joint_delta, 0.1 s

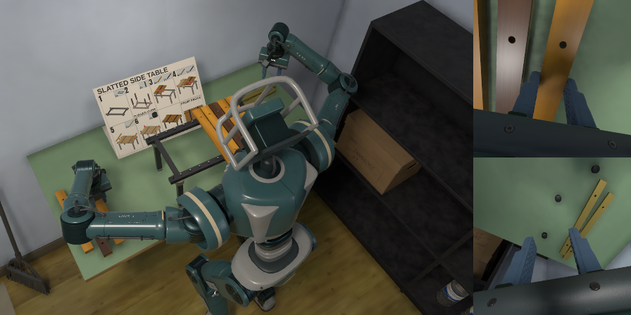R joints 83 71 -59 99 -89 114 -98, 422 -407 273, 1 0 -100, 82 58 0, 42. L joints 97 58 -122 90 -86 64 25, 473 362 36, 0 0 -100, -10 -99 0, 31. Torso joints 367. Base. Camera -384 540 1416, 41 -42 -81, -64 -77 7

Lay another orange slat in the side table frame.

R499501500500500499500500 L563505519546518569533470 B500500500
